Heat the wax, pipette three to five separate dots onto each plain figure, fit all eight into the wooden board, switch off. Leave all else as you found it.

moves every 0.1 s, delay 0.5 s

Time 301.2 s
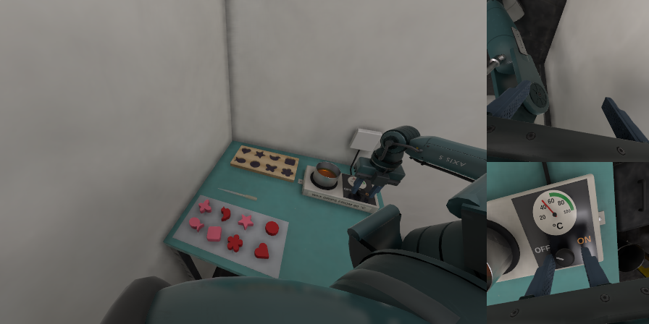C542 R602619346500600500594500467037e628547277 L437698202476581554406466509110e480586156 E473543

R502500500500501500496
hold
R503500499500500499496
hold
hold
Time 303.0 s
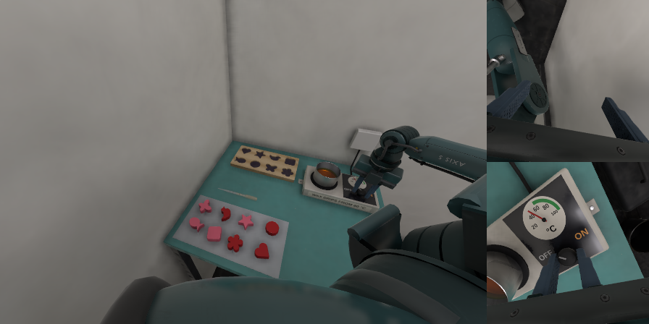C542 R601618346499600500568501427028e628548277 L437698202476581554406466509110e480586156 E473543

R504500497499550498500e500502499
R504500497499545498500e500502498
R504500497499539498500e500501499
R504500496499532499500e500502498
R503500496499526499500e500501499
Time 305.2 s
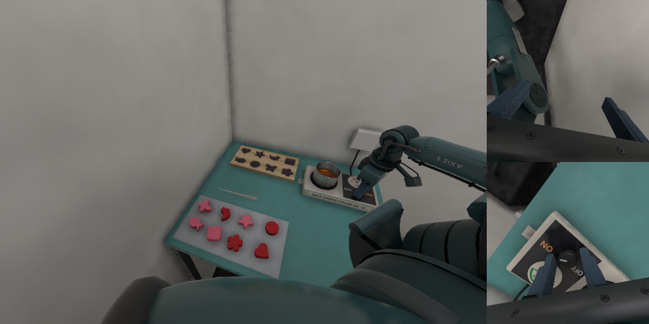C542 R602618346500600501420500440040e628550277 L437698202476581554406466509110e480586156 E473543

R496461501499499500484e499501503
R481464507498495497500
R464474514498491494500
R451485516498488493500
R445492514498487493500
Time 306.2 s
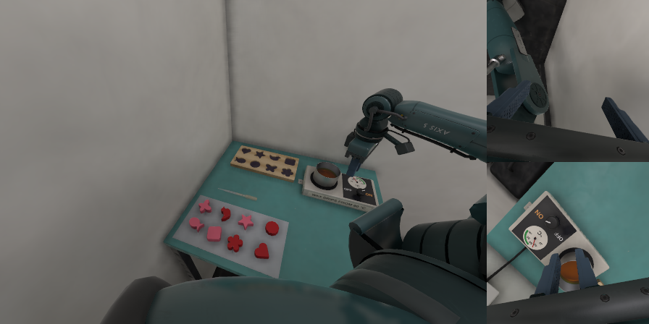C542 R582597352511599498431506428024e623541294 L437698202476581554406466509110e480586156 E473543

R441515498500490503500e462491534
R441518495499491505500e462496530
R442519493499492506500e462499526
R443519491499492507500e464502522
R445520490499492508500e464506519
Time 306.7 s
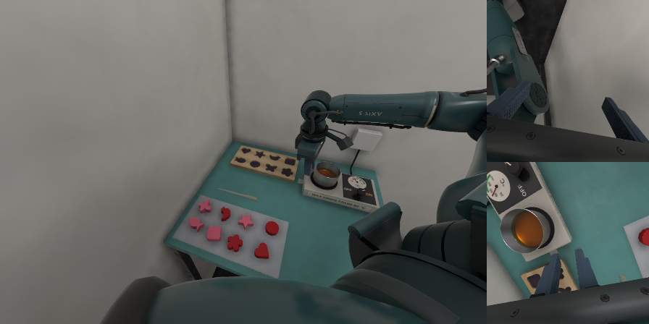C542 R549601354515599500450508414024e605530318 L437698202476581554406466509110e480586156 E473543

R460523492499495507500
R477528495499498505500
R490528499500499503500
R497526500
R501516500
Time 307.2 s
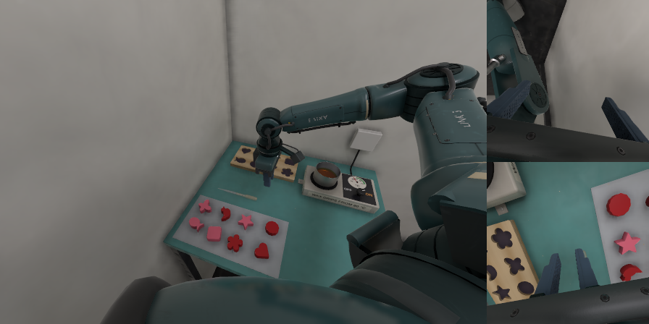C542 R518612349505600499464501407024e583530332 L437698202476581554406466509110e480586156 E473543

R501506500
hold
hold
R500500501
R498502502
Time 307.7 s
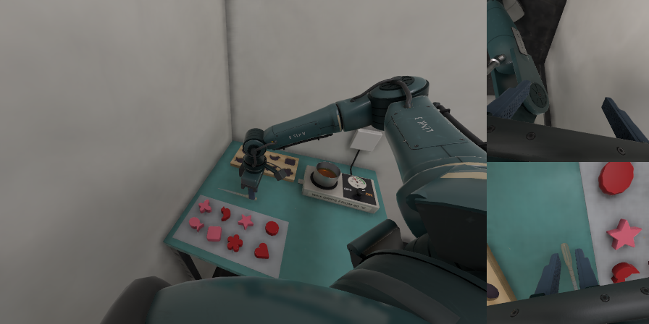C542 R512625347501600499467499406024e577537335 L437698202476581554406466509110e480586156 E473543

R497504503
R497504503501500500500
R498504503
R499505502
R499506501
R499506500
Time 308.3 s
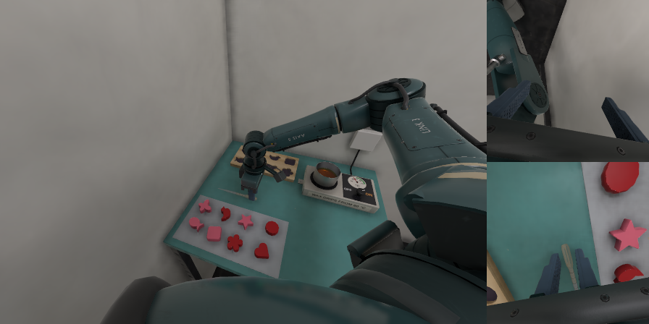C542 R511626348501600499466499406024e576537335 L437698202476581554406466509110e480586156 E473543

R500505500
R500505500
R500505500
R500503500
R500502500
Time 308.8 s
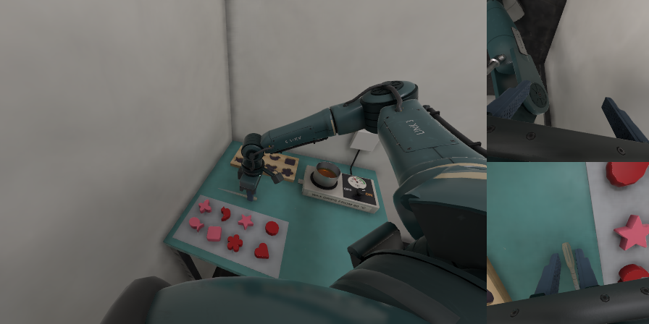C542 R510629349501600500466500406024e575539336 L437698202476581554406466509110e480586156 E473543

R500502500
R500502500
R500502500
R500502500
R500500500
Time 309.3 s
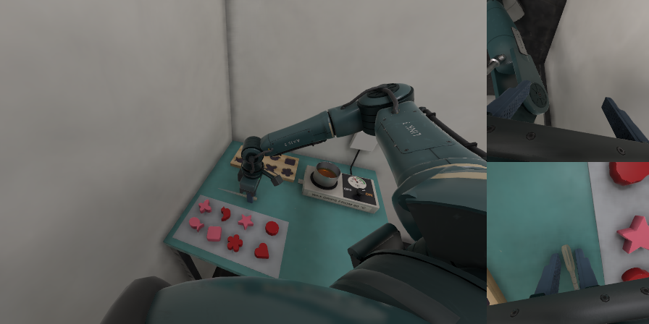C542 R510631349501600500466500406024e574540336 L437698202476581554406466509110e480586156 E473543

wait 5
R500500500500500500497
hold
R500500500500500501497
hold
R500500500500500500497
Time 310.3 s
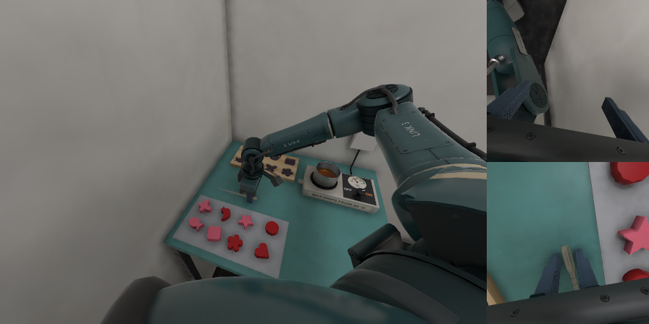C542 R510631349501600500466500406024e574540336 L437698202476581554406466509110e480586156 E473543

hold
R500500500500500500497
hold
hold
hold
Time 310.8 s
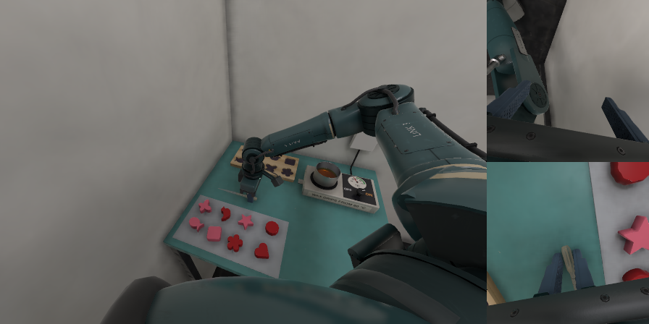C542 R510631349500600500466500406015e575540336 L437698202476581554406466509110e480586156 E473543

hold
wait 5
R500490500
R501480499499501500500
R505478495496504501500
R511482490492509502500
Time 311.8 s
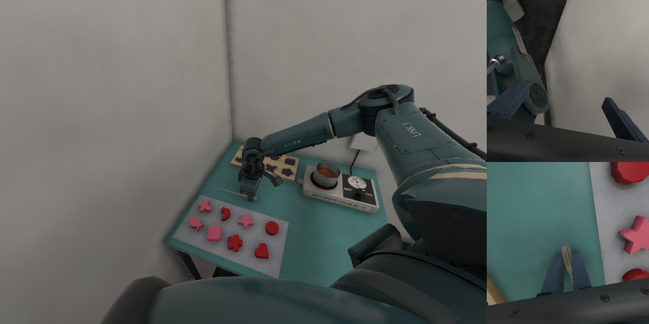C542 R510631349500600500466500406013e575540336 L437698202476581554406466509110e480586156 E473543

R516484485487514503500
R520484482484517504500
R520483482482519505500
R519482483481520505500
R519481484481520505500
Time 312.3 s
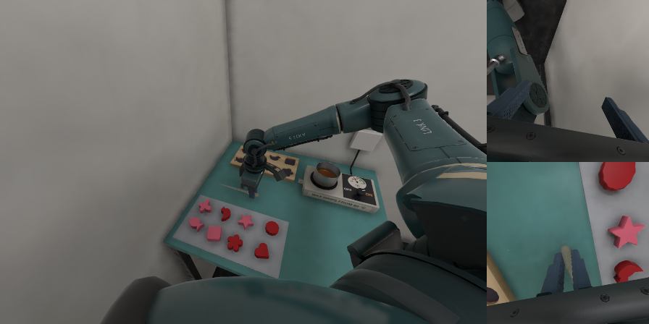C542 R513623347498600494460494408013e580537334 L437698202476581554406466509110e480586156 E473543

R518480486482519505500
R516479488482519505500
R515478491482519505500
R514479493481519505500
R514479495481519505500
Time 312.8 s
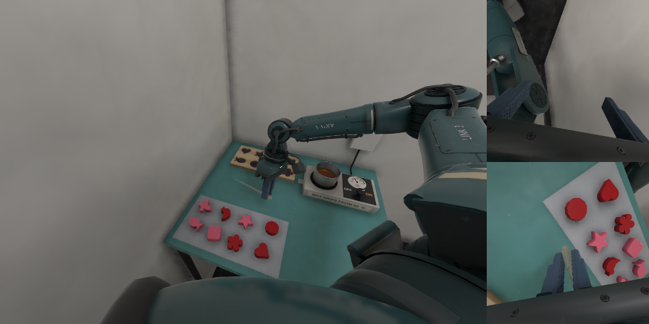C542 R523614338482592465434463435013e596537325 L437698202476581554406466509110e480586156 E473543

R513480498482519504500
R513480500482519504500
R513480502482519505500
R513480505482519505500
R514479507481519505500
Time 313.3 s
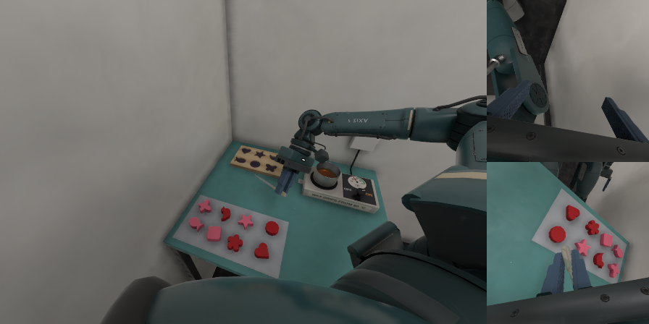C542 R532602333458573447423440479013e609538315 L437698202476581554406466509110e480586156 E473543

R515479509481520505500
R516480511482519505500
R517481513482519505500
R518481515482519505500
R520482517482519505500
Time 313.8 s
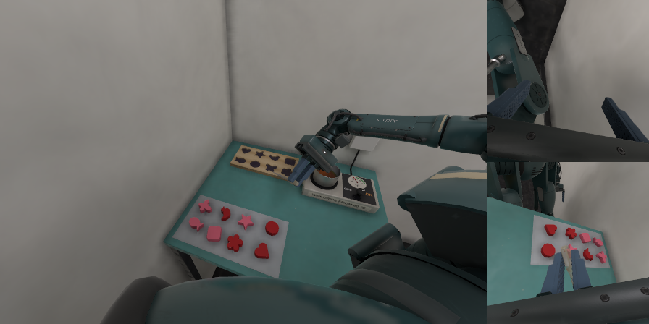C542 R539591335432549445429435528013e616539306 L437698202476581554406466509110e480586156 E473543

R521483519482519505500
R522484520482519504500
R524485521482520504500
R526486521482520505500e506502485
R528488523482520505500e505503485
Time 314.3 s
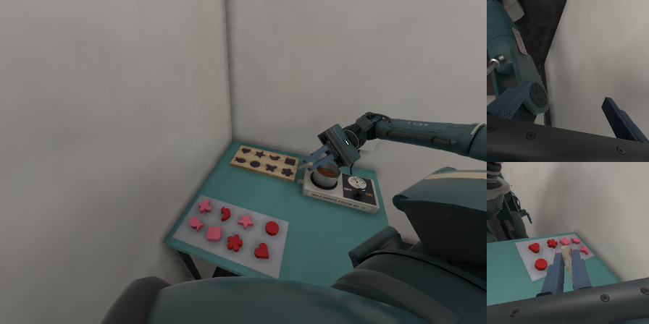C542 R549580342411526461454447571013e622539298 L437698202476581554406466509110e480586156 E473543

R529489523482519505500e504503487
R528491522483518505500
R527494520485516504500
R521496515489512503500
R514497510493508502500
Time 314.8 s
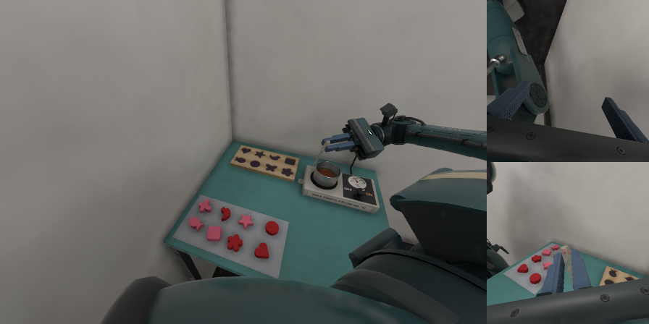C542 R562572354401509491489474596013e625539290 L437697202476581554406466509110e480586156 E473543

R507499505496505501500
hold
hold
hold
hold
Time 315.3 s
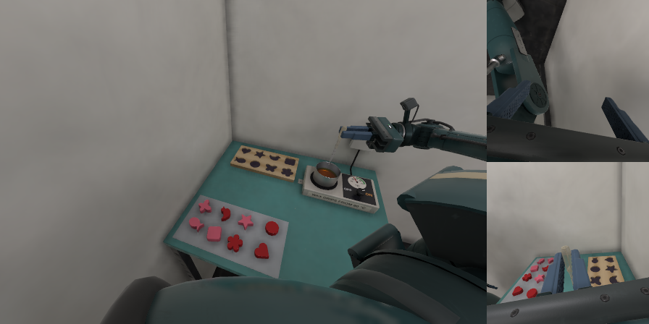C542 R575569363401503515515499599013e627539285 L437698202476581554406466509110e480586156 E473543

Re500497503
Re499492504 Le500500500
R500500500e497491505
Re498492504
Re498492504 Le500499501
hold
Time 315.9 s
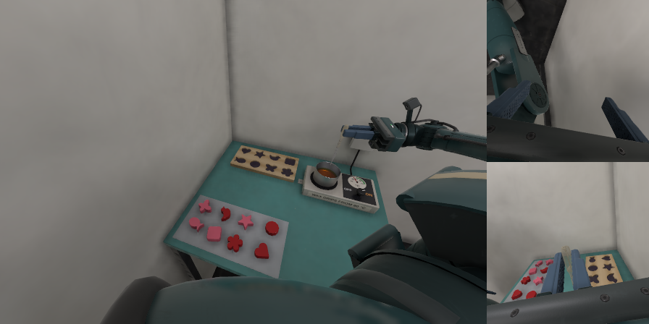C542 R575569364401503517517500599013e627539285 L437698202476581554406466509110e480586156 E473543

Re498493504 Le500500498
hold
Re497491504
hold
Re497492506
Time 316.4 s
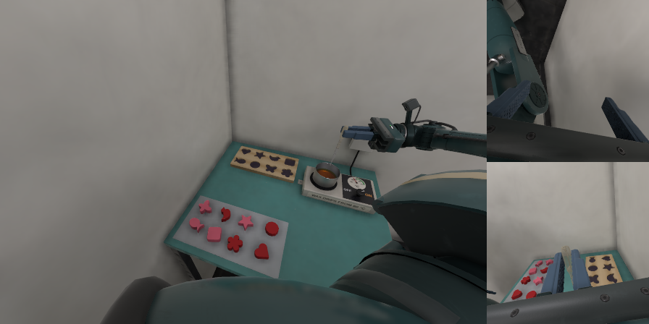C542 R575569364401503516516500599013e626535287 L437699202476581554406466509110e480587156 E473543

hold
hold
hold
R500500500500500500496
hold
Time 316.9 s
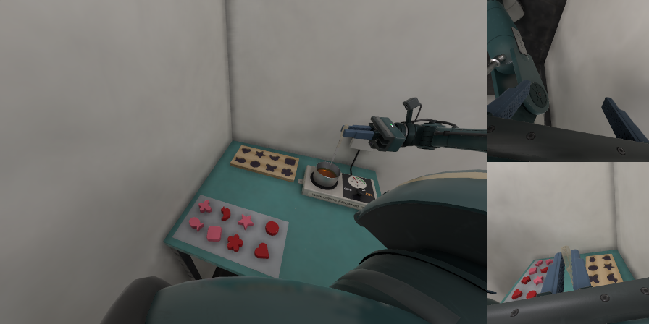C542 R575568364401503517517500599013e625530289 L437698202476581554406466509110e480586156 E473543

R500500500500500500504
R500500500500500500504
hold
R500500500500500500504
hold
hold
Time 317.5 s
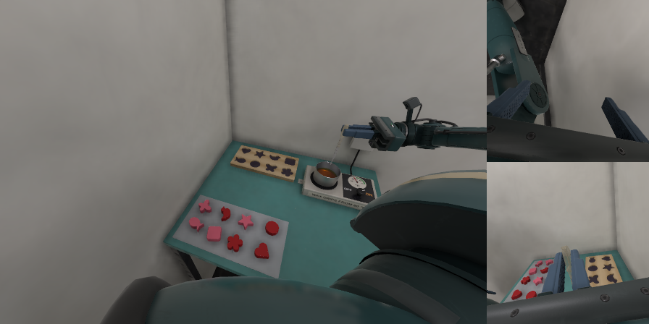C542 R575568364401503516516500599010e625529290 L437698202476581554406466509110e480586156 E473543

R500500500500500500509
hold
R500500500500500500509
hold
R500500500500500500509
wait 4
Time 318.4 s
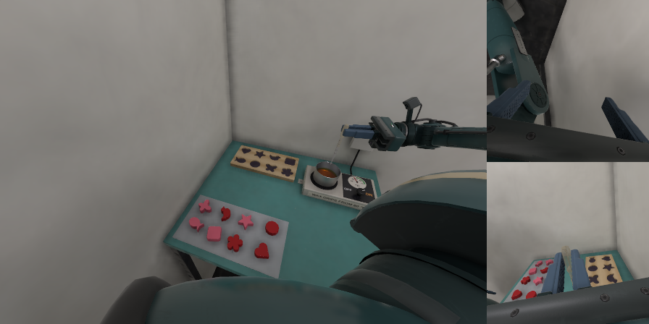C542 R575568364401503516516500599012e625529290 L437698202476581554406466509110e480586156 E473543

hold
hold
hold
hold
hold
hold
hold
hold
hold
hold
R500500500500500500508
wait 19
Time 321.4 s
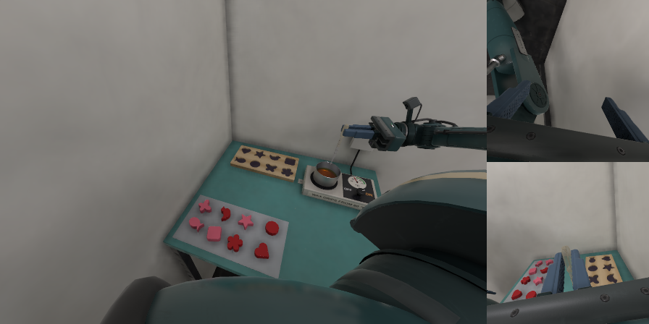C542 R575568364401503516516500599012e625529290 L437698202476581554406466509110e480586156 E473543

hold
hold
hold
hold
hold
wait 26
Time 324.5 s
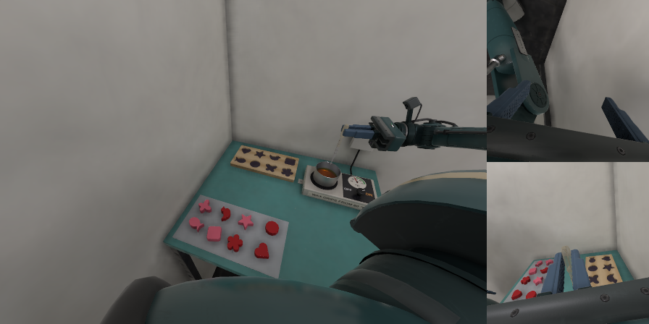C542 R575568364401503516516500599012e625529290 L437698202476581554406466509110e480586156 E473543

hold
hold
hold
hold
hold
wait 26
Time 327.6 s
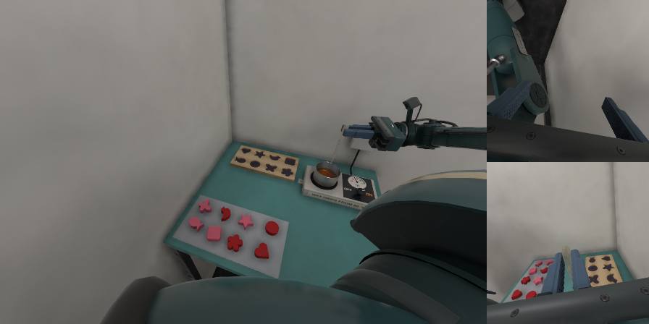C542 R575568364401503516516500599012e625529290 L437698202476581554406466509110e480586156 E473543

hold
hold
hold
hold
hold
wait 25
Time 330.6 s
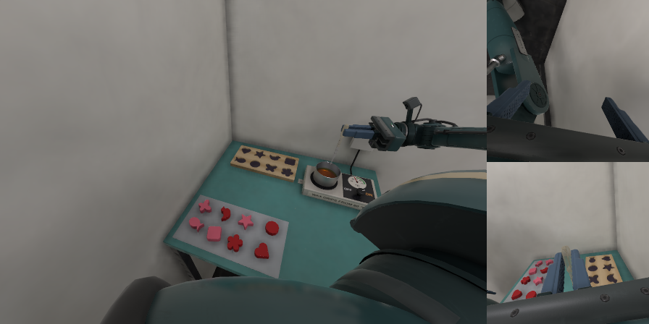C542 R575568364401503516516500599012e625529290 L437698202476581554406466509110e480586156 E473543

hold
hold
hold
hold
hold
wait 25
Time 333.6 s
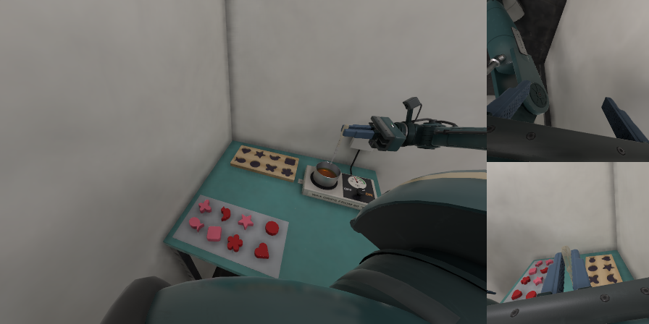C542 R575568364401503516516500599012e625529290 L437698202476581554406466509110e480586156 E473543

hold
hold
hold
hold
hold
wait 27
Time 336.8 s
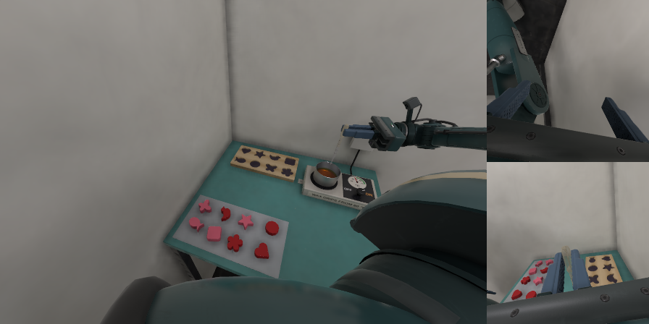C542 R575568364401503516516500599012e625529290 L437698202476581554406466509110e480586156 E473543

hold
hold
hold
hold
hold
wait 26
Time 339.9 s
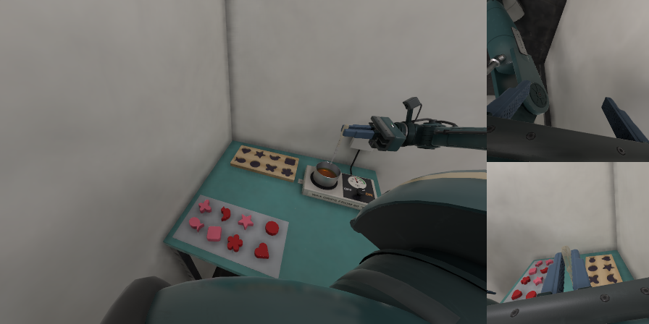C542 R575568364401503516516500599012e625529290 L437698202476581554406466509110e480586156 E473543

hold
hold
hold
hold
hold
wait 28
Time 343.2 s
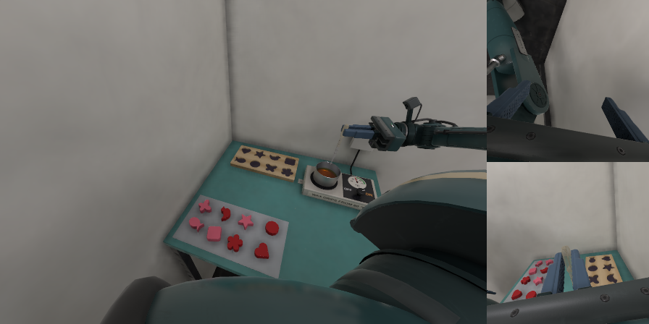C542 R575568364401503516516500599012e625529290 L437698202476581554406466509110e480586156 E473543

hold
hold
hold
hold
hold
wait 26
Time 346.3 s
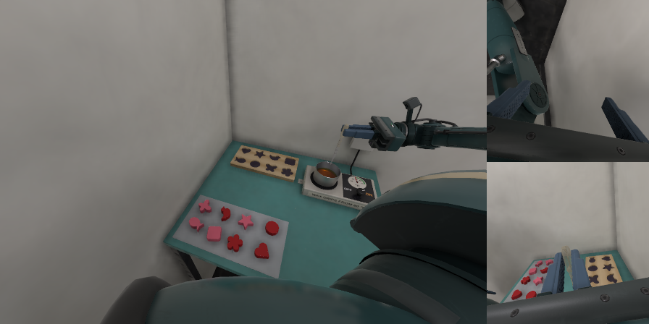C542 R575568364401503516516500599012e625529290 L437698202476581554406466509110e480586156 E473543

hold
hold
hold
hold
hold
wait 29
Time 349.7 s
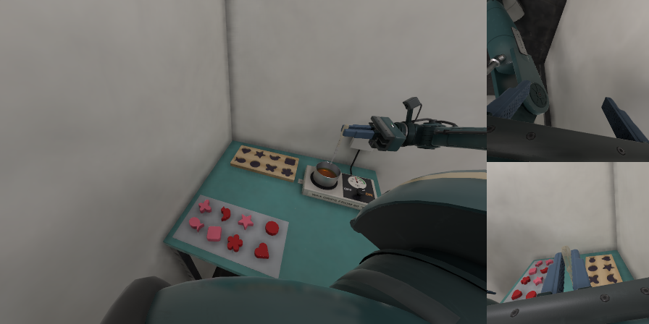C542 R575568364401503516516500599012e625529290 L437698202476581554406466509110e480586156 E473543

hold
hold
hold
hold
hold
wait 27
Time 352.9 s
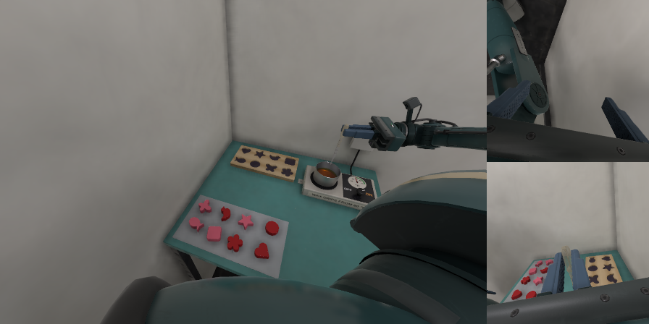C542 R575568364401503516516500599012e625529290 L437698202476581554406466509110e480586156 E473543

hold
hold
hold
hold
hold
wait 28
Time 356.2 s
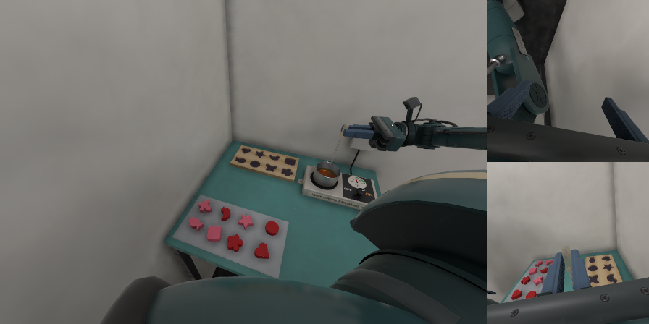C542 R575568364401503516516500599012e625529290 L437698202476581554406466509110e480586156 E473543

hold
hold
hold
hold
hold
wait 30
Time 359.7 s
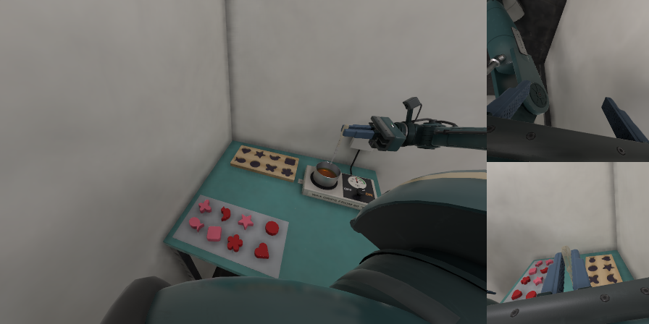C542 R575568364401503516516500599012e625529290 L437698202476581554406466509110e480586156 E473543

hold
hold
hold
hold
hold
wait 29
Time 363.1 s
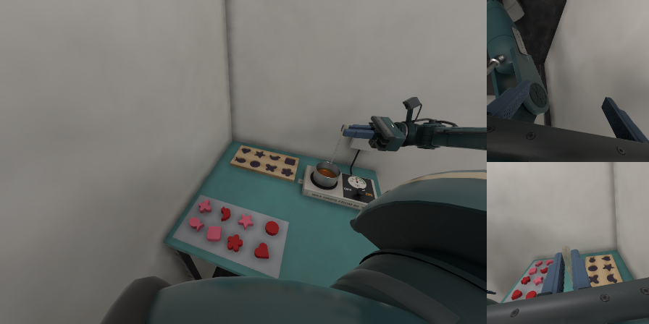C542 R575568364401503516516500599012e625529290 L437698202476581554406466509110e480586156 E473543

hold
hold
hold
hold
hold
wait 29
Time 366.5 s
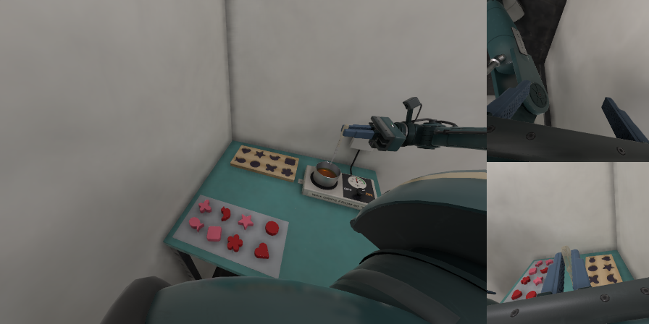C542 R575568364401503516516500599012e625529290 L437698202476581554406466509110e480586156 E473543

hold
hold
hold
hold
hold
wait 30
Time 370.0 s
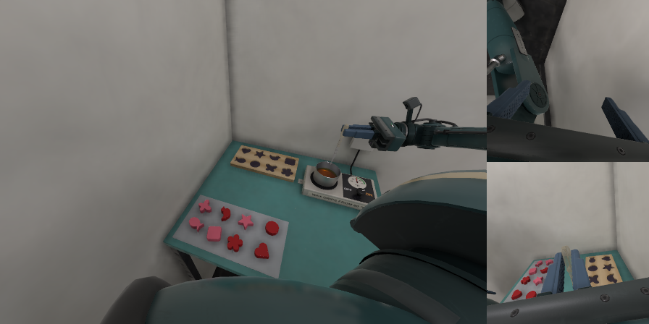C542 R575568364401503516516500599012e625529290 L437698202476581554406466509110e480586156 E473543

hold
hold
hold
hold
hold
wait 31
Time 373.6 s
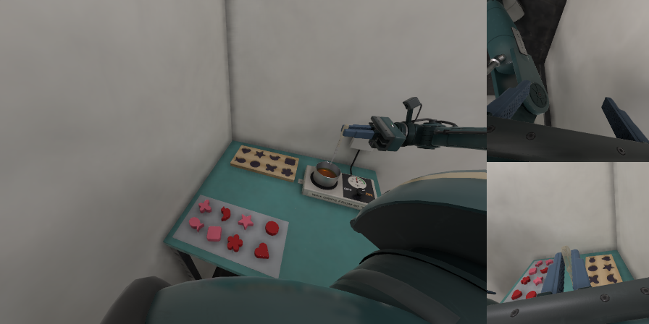C542 R575568364401503516516500599012e625529290 L437698202476581554406466509110e480586156 E473543

hold
hold
hold
hold
hold
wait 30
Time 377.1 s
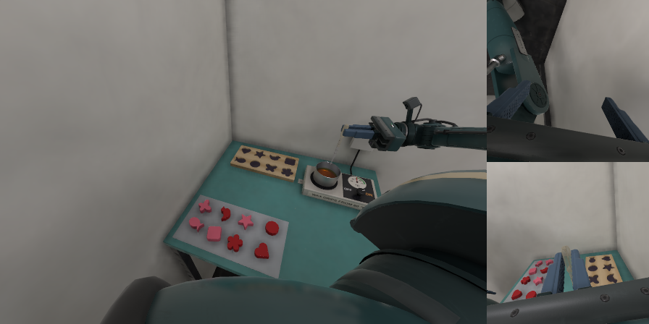C542 R575568364401503516516500599012e625529290 L437698202476581554406466509110e480586156 E473543

hold
hold
hold
hold
hold
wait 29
